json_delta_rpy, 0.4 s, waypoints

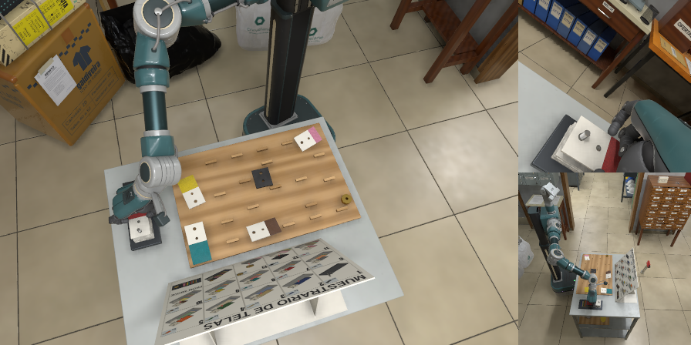R 301 -759 55, 2 1 -100, -27 -96 -1, 28, tips 16 18 107, 16 77 108, 6 45 62, -10 43 56, -22 42 51. Base. Camera 694 -664 946, -35 25 -90, 53 85 3

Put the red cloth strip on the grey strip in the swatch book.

{"arm": {"position": {"x": 0.4, "y": 0.0, "z": -18.8}, "grip": 0.13, "thumb": {"thumb_x": 0.0, "thumb_y": 10.9, "thumb_z": -3.1}, "index": {"index_x": 1.6, "index_y": -11.9, "index_z": -4.0}, "middle": {"middle_x": 0.0, "middle_y": 0.0, "middle_z": -0.1}, "ring": {"ring_x": -0.1, "ring_y": -0.5, "ring_z": -0.2}, "little": {"little_x": 0.6, "little_y": -0.8, "little_z": 0.7}}, "base": {"forward": 0.1, "left": 0.1, "turn_left": 0.0}}
